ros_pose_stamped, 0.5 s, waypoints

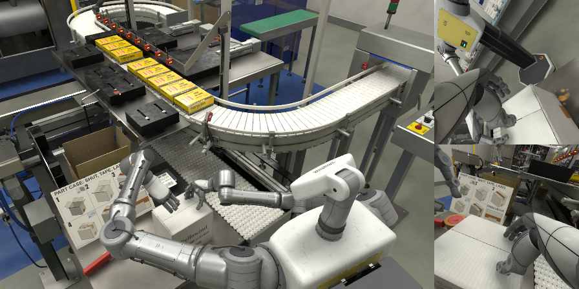R 663 141 225, -2 37 -93, 98 21 6, 59, tips 12 13 134, 25 88 135, 7 89 135, -11 88 131. L 623 274 311, 14 -32 -94, 92 39 0, 50, tips 13 -18 134, 25 -83 136, 6 -84 135, -11 -85 131. Base. Camera -287 508 1362, 70 -36 -62, -45 -89 1
right_pose: {position: {x: 0.6626, y: 0.1413, z: 0.2248}, orientation: {x: -0.614, y: -0.766, z: -0.141, w: 0.129}}
right_gripper: {position: 0.0589}
right_thumb: {thumb_x: 0.0125, thumb_y: 0.0133, thumb_z: 0.1341}
right_index: {index_x: 0.0249, index_y: 0.0882, index_z: 0.1353}
right_middle: {middle_x: 0.0067, middle_y: 0.0885, middle_z: 0.1350}
right_ring: {ring_x: -0.0113, ring_y: 0.0884, ring_z: 0.1312}
left_pose: {position: {x: 0.6226, y: 0.2743, z: 0.3111}, orientation: {x: 0.544, y: 0.821, z: -0.097, w: 0.147}}
left_gripper: {position: 0.0498}
left_thumb: {thumb_x: 0.0132, thumb_y: -0.0178, thumb_z: 0.1342}
left_index: {index_x: 0.0248, index_y: -0.0833, index_z: 0.1357}
left_middle: {middle_x: 0.0065, middle_y: -0.0842, middle_z: 0.1353}
left_ring: {ring_x: -0.0112, ring_y: -0.0848, ring_z: 0.1314}
base: {forward: 0.0000, left: 0.0000, turn_left: 0.000}

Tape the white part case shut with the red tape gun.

right_pose: {position: {x: 0.6592, y: 0.1246, z: 0.2190}, orientation: {x: -0.615, y: -0.765, z: -0.139, w: 0.133}}
right_gripper: {position: 0.0626}
right_thumb: {thumb_x: 0.0120, thumb_y: 0.0102, thumb_z: 0.1341}
right_index: {index_x: 0.0249, index_y: 0.0876, index_z: 0.1353}
right_middle: {middle_x: 0.0067, middle_y: 0.0887, middle_z: 0.1350}
right_ring: {ring_x: -0.0123, ring_y: 0.0912, ring_z: 0.1320}
left_pose: {position: {x: 0.6227, y: 0.2740, z: 0.3111}, orientation: {x: 0.543, y: 0.821, z: -0.096, w: 0.146}}
left_gripper: {position: 0.0503}
left_thumb: {thumb_x: 0.0132, thumb_y: -0.0177, thumb_z: 0.1343}
left_index: {index_x: 0.0248, index_y: -0.0831, index_z: 0.1357}
left_ring: {ring_x: -0.0112, ring_y: -0.0849, ring_z: 0.1313}
base: {forward: 0.0032, left: 0.0150, turn_left: 0.000}
